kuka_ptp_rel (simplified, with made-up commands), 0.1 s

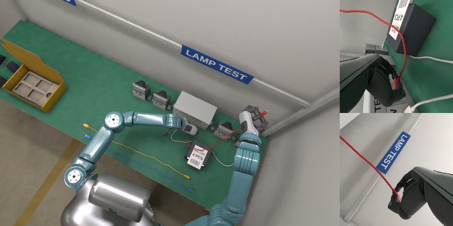R joints 154 25 -79 49 81 -62 -63, 735 -246 559, 87 -42 -27, 44 90 0, 1, tips 18 35 106, 19 57 108, 6 45 64. L joints 112 12 -87 71 80 -48 -28, 710 -43 57, 46 7 -88, -15 99 0, 5, tips 18 -32 107, 19 -60 108, 7 -45 63. Torso joints 87. Base. Camera 284 -94 1289, 32 15 -93, 57 -82 6

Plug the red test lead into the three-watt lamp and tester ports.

R: GRIP(0.0)
L: PTP_REL {A1 -0.75, A2 -0.54, A3 0.10, A4 -1.60, A5 0.28, A6 0.50, A7 -1.40}
L: GRIP(0.0)
